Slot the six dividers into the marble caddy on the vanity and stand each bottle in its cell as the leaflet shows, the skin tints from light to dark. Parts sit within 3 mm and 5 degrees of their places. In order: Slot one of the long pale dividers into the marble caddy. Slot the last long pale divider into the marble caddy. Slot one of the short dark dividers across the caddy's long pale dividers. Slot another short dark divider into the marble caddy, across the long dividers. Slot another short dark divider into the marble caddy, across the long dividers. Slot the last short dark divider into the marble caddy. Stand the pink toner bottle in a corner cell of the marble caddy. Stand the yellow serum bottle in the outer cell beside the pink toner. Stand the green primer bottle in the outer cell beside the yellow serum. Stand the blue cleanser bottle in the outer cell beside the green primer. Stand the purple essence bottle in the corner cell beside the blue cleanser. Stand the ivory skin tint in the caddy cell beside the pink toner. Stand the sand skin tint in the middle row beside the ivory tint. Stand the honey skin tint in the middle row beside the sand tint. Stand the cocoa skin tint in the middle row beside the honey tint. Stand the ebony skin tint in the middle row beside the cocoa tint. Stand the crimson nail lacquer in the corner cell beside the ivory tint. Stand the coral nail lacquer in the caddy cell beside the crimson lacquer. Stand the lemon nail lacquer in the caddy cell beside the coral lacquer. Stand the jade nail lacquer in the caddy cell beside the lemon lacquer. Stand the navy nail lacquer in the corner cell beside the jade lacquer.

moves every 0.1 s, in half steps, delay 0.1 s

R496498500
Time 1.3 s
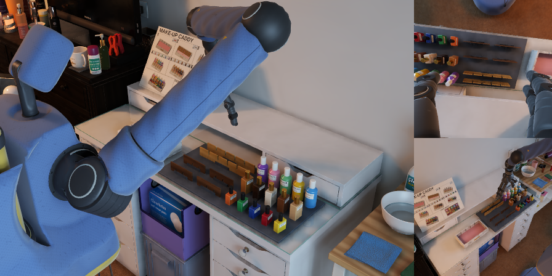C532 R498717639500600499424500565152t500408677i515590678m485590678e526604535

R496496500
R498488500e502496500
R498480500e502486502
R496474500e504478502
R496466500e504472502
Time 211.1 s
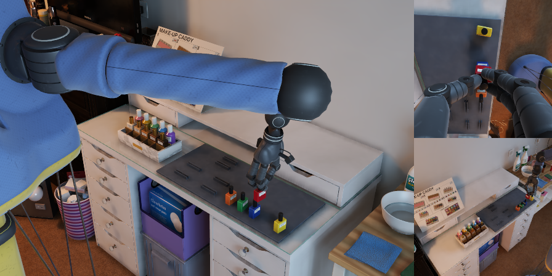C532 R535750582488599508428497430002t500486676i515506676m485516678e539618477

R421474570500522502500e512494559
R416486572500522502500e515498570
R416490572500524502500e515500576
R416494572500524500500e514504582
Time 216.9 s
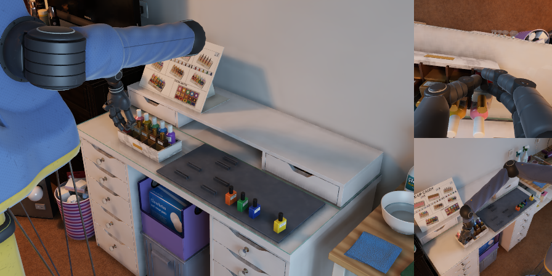C532 R402771712506599515422496562002t500486675i515506676m485516678e476647636

Rt500497500i500503500m500503500
Rt500497500i500504500m500504500
hold
Rt500499500
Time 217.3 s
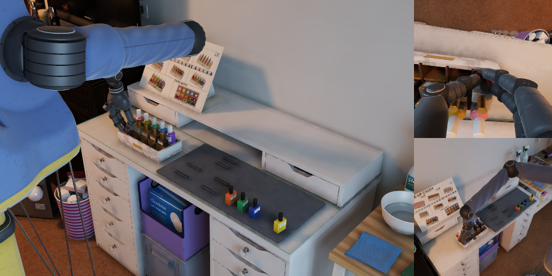C532 R402772711506599514422496562008t500483676i515508676m485518678e476647636

Rt500499500i500507501m500499500
R498490500t500499501i500508502m500498500e500492502
R498476500t500498501e502486502
R499470494i500504501e508482499
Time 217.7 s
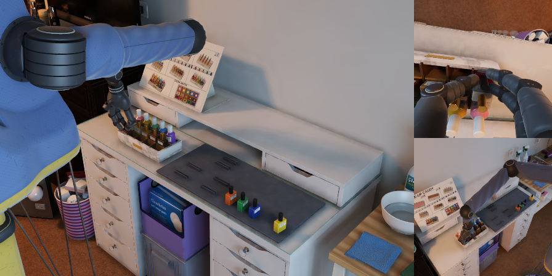C532 R403770712506599515422496563013t500481676i515516677m485519678e476646636

R504474482500496500500
R516478465500490500500
R530476445500482500500
R543476428498476500500
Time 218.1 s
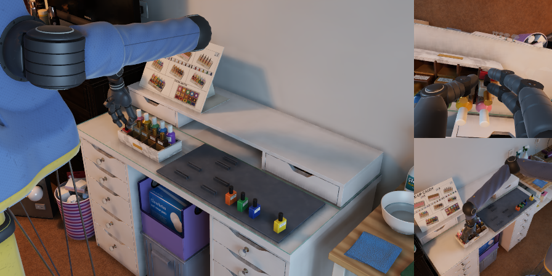C532 R405765706505599515419495558016t500481677i515518678m485520678e480642634

R552478419498474500500m500499500e580478446
R559480415498472500500e585472438
R563480416498472500500e583474432
R564484418498472500500e582478426
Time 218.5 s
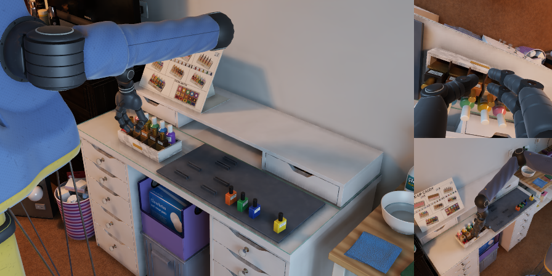C532 R417760688503599516409496540015t500480677i515518678m485519678e497636622

R568486420498470500500e580480420
R570486421498470500500e577480415
R572486421498472500500e575480409
R574488425498472500500e570480406
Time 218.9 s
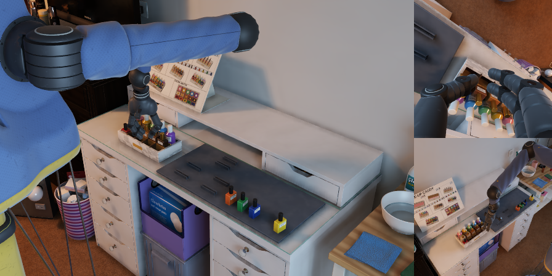C532 R432757670499599516402496519015t500480677i515518678m485518678e515631604

R576488427498472500500e566480402
R574490427498472500500e562482398
R576490427498472500500e557486393
R577492429498472500500e553482391
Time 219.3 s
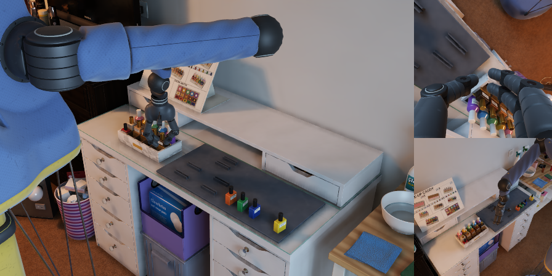C532 R449755653496599515400496497015t500480677i515518678m485518678e529626582

R579494430498472500500e547484388
R577492431500472500500e542484386
R579496430498472500500e538486385
R581496432498472500500e529486388
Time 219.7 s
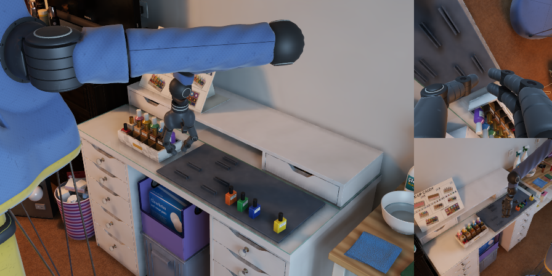C532 R467754637493599514403496475015t500480677i515518678m485518678e539622558

R583496434500472498500e523488388
R583500434500470498500e519488391
R583502438498472500500
R583506438498472500500
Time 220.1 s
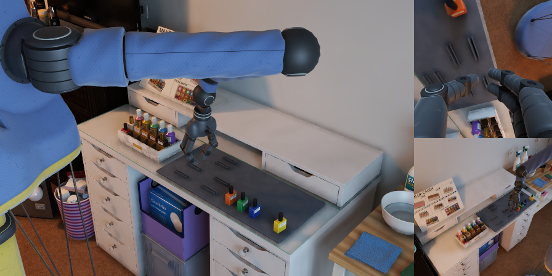C532 R485754622490599512411497454015t500480677i515518678m485518678e544619533

R584508440500472498500
R582514442500472498500e502494422
R580518444498472498500
R567520456498476498500
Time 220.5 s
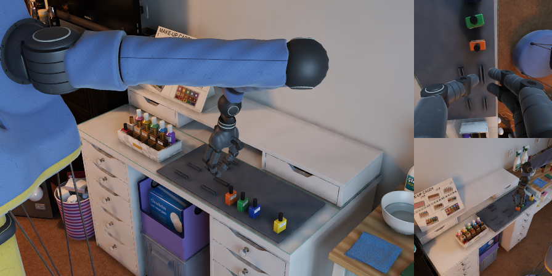C532 R504757609488599509423497436015t500480677i515518678m485518678e545618513

R546522464498484500500
R524516478500490500500
R509506491500496498500
hold
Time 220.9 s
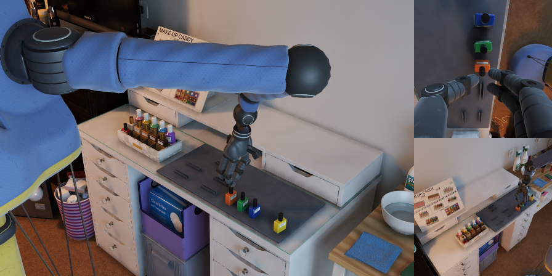C532 R513762602487599507431496428015t500480677i515518678m485518678e544619505

hold
hold
hold
R498496502
hold
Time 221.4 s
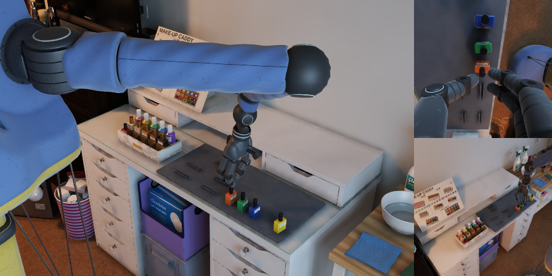C532 R513762602488599507431496428015t500480677i515518678m485518678e544619505

hold
hold
R496516500t500498500i500502500m500502500
R498534500500498500500
R498540498
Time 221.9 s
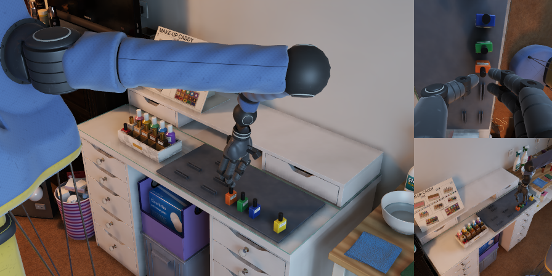C532 R513763602488599507431496428016t500480677i515518678m485519678e544620506

R498536498e498534500
R498524498
R498514498
hold
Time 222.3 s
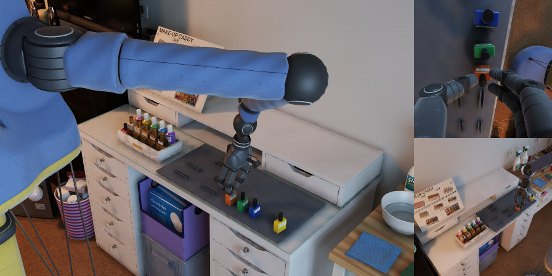C532 R513771602487599507431496427019t500479677i515520678m485520678e544625508

hold
hold
Rt500505500i500495500m500495500
hold
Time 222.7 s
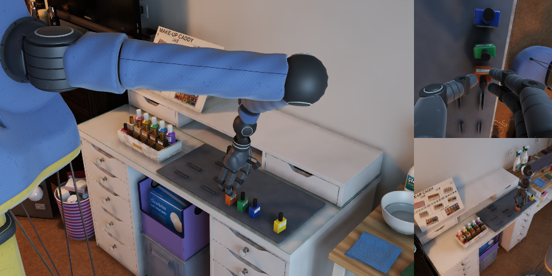C532 R513772602487599507431496427019t500479677i515520678m485520678e544626508

Rt500505500i500495500m500494500
Rt500505500i500495500m500494500
Rt500505500i500495500m500494500
Rt500500499i500495500m500499500
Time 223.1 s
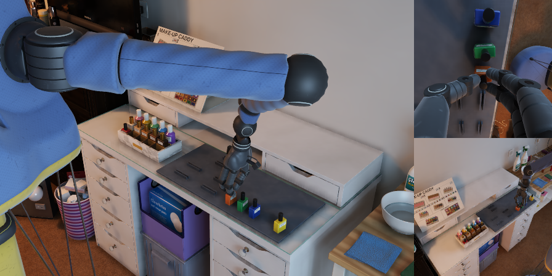C532 R513772602487599507431496427008t500484677i515514678m485515679e544626508

Rt500499499i500495500m500500499
Rt500503499i500499500m500496499
Rt500507499i500499499m500494498
Rt500510497i500497498m500492497
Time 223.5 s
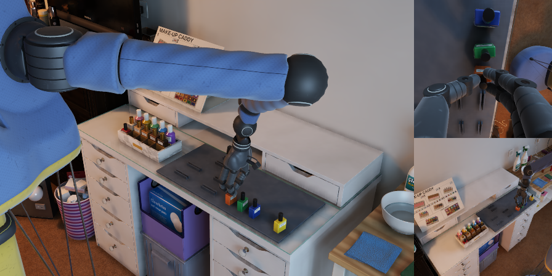C532 R513772602487599507431496427006t500484677i515509678m485515679e544626508

R494492501m500491497
R489484505
R478478518500506500500
R460474534500514500500t500506498
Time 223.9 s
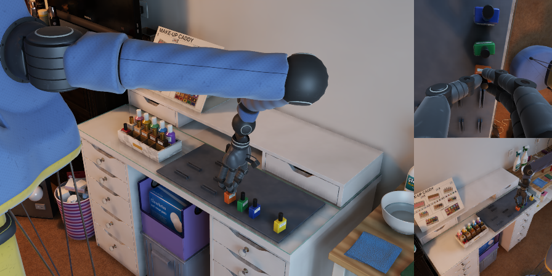C532 R512770603487599507431496428002t500487676i515507676m485515679e544625508

R443472553500520500500
R429470565500526500500e499504566
R423468569500530500500e499498572
R421468570500530500500
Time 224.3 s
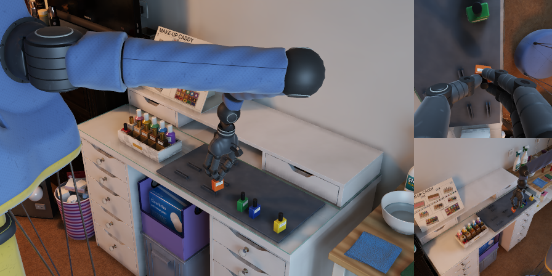C532 R500765616489599509419496441002t500487677i515507676m485515679e545626518

R421472570500532502500
R419474570500532502500
R419474570500530500500e485504593
R418474574500530500500e480504599
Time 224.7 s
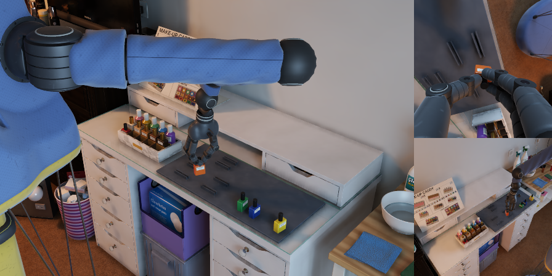C532 R483759632491599511408496462002t500487677i515507676m485515679e543627537

R418476572500532502500e477506594
R419480570500532502500e473508594
R418480572502532500500e466508597
R419482570500532500500e462510597
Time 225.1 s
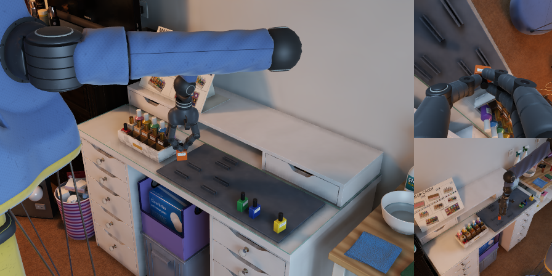C532 R465755648493599513401495486002t500487677i515507676m485515679e538627560

R416482572500532500500e456508600
R418488572500530500500e452514596
R416488574502530500500e446514595
R417490570502532500500e443510593
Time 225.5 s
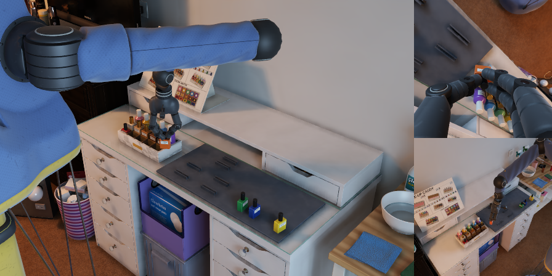C532 R448752665496599514401495510002t500487677i515507676m485515679e528629583

R418490572502532500500
R418490574502530500500
R418492574500532500500
R420494574500532500500m500489496e423514583
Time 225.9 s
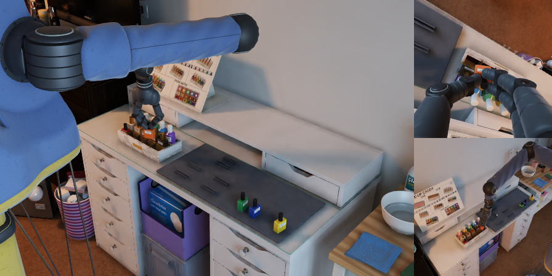C532 R431751682499599515406494534002t500487677i515507676m485515679e515632604

R422500575502530500500e422514577
R427510571502530500500e423520569
R442520557502526500500e432526554
R458524540502518500500
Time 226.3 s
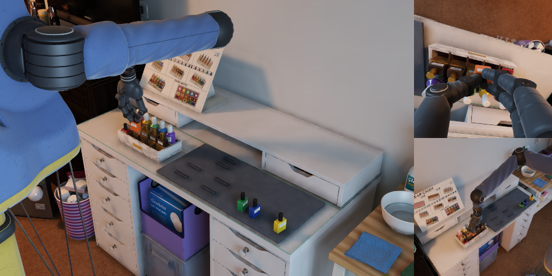C532 R415753698502599515417494555002t500486677i515507676m485515679e497635622

R476522520502510500500
R491512507
R498502502
R498500498
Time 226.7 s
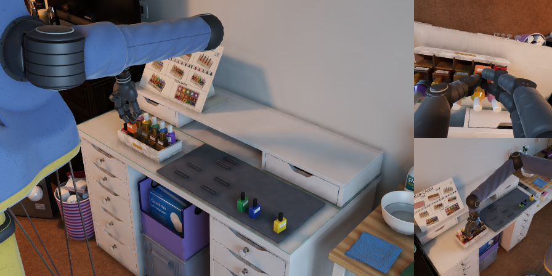C532 R411757703503599515421494561002t500486677i515507676m485515679e490639628

hold
hold
hold
R496498500500502500500
R498498500500502498500
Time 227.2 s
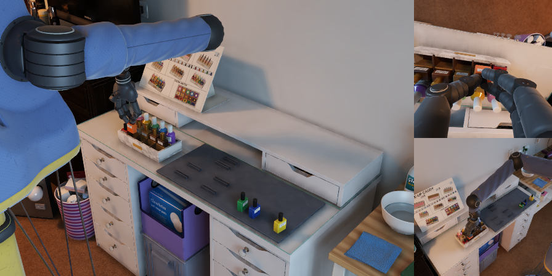C532 R411757703503599515420493560002t500486677i515507676m485515679e490640628

R500506500500502496500
R502514502500502496500
R502524502
R500532500500500498500
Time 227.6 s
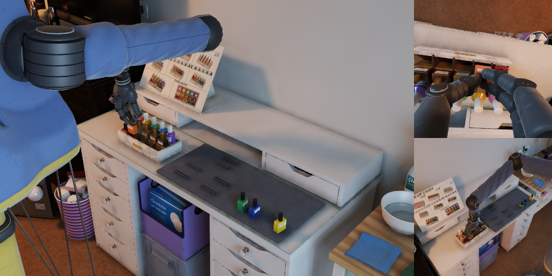C532 R411759703505599515421495562002t500486677i515507676m485515679e489640628

R498538500
R498540500
R498534498
R498526498e496514500
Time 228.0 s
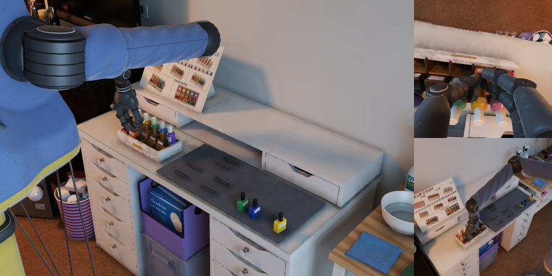C532 R412768703506599515421496562002t500486677i515507676m485515679e487646628

R498512500
hold
hold
Rt500503499m500495498
